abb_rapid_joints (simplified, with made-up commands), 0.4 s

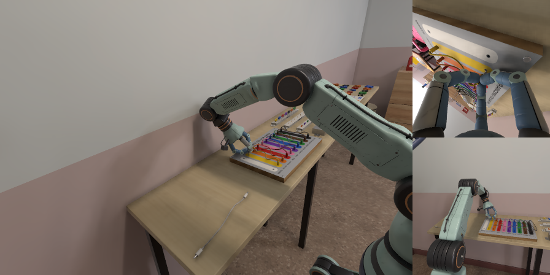R joints -1 37 66 -24 93 27, 502 -90 42, -43 -41 -80, 87 -42 -26, 4, tips 0 -11 133, 6 3 130, -10 6 133. Torso joints 87. Base. Camera 53 584 495, 66 -62 -42, -72 -69 -9
MoveAbsJ [-1.2,37.3,65.6,-23.8,92.8,27.5], v10, fine, tool0;
g_MoveTo 3.5;
Set_thumb [0.0,-11.0,132.9];
Set_index [6.3,2.8,130.4];
Set_middle [-9.7,6.1,133.2];
Set_torso [86.9];
Set_base [0.0,0.0,0.0];

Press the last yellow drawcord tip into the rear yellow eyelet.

MoveAbsJ [-0.7,37.3,65.8,-22.6,92.8,26.1], v20, fine, tool0;
g_MoveTo 0.0;
Set_thumb [0.0,-4.0,126.9];
Set_index [6.3,2.8,131.4];
Set_middle [-1.6,-0.9,125.2];
Set_base [-0.1,0.1,0.0];
